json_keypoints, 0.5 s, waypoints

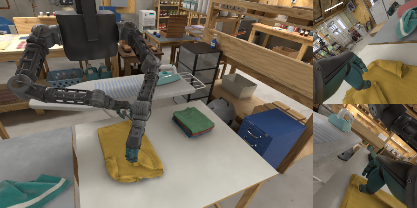R 435 84 70, 2 26 -97, 8 96 26, 29, tips 15 25 124, 21 69 126, 4 69 125, -12 69 122. L 728 4 75, 12 -8 -99, -80 58 -14, 29, tips 15 -25 124, 21 -69 125, 4 -69 125, -12 -69 122. Base. Camera 1238 -170 740, -72 40 -57, 45 89 5
{"right": {"points": [432.9, 53.4, 185.8, 433.2, 60.6, 63.5, 437.1, 108.1, 76.2], "thumb": [15.2, 24.6, 124.1], "index": [21.4, 68.8, 125.6], "middle": [4.1, 68.9, 125.1], "ring": [-12.2, 69.3, 121.7]}, "left": {"points": [713.6, 13.4, 193.9, 708.2, 17.9, 71.6, 747.8, -10.5, 78.7], "thumb": [15.4, -24.6, 124.3], "index": [21.2, -68.5, 125.4], "middle": [3.9, -69.1, 124.9], "ring": [-12.3, -69.0, 121.9]}, "base": [0.0, 0.0, 0.000]}

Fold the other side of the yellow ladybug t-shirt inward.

{"right": {"points": [433.4, 12.0, 228.5, 431.8, -3.0, 106.9, 435.5, 46.3, 110.9], "thumb": [14.9, 24.2, 124.1], "middle": [4.1, 69.5, 125.6]}, "left": {"points": [688.8, -14.7, 231.8, 681.4, -5.8, 109.8, 711.6, -44.6, 115.2], "thumb": [15.1, -23.9, 123.8], "index": [21.4, -69.0, 125.5], "middle": [3.9, -69.0, 124.9], "ring": [-12.3, -68.8, 121.8]}}
